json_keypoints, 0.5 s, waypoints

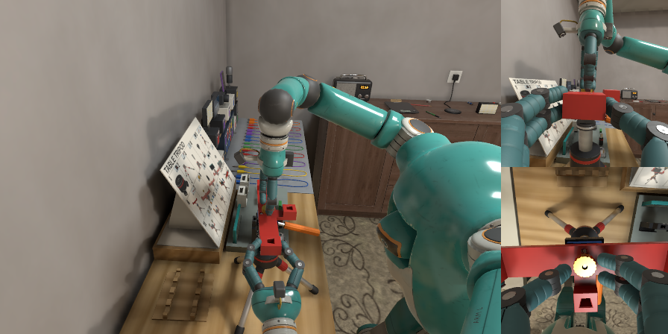R 455 1 303, 3 1 -100, 11 -99 -1, 28, tips 0 -23 145, 12 22 146, -12 22 146. L 446 126 279, 13 -94 33, -99 -14 -2, 35, tips 0 27 145, 12 -26 146, -12 -25 146. Base. Camera 453 655 747, 6 -88 -47, -100 -8 1
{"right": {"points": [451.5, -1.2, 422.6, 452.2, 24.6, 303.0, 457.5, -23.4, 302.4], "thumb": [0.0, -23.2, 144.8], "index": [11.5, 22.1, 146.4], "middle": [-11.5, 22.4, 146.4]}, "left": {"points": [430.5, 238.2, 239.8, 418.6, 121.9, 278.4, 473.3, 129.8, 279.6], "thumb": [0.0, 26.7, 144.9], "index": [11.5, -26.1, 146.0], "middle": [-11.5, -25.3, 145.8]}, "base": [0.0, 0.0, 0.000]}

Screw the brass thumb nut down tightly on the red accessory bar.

{"right": {"points": [452.2, -1.6, 422.3, 432.9, 10.2, 302.0, 477.2, -8.6, 302.7], "thumb": [0.0, -23.3, 144.8], "index": [11.5, 22.0, 146.3], "middle": [-11.5, 21.1, 146.2]}, "left": {"points": [431.4, 238.5, 239.8, 426.1, 123.2, 278.6, 466.4, 128.8, 279.4], "thumb": [0.0, -6.9, 130.6], "index": [11.5, 3.1, 135.2], "middle": [-11.5, 4.1, 133.2]}, "base": [0.0, 0.4, 0.000]}
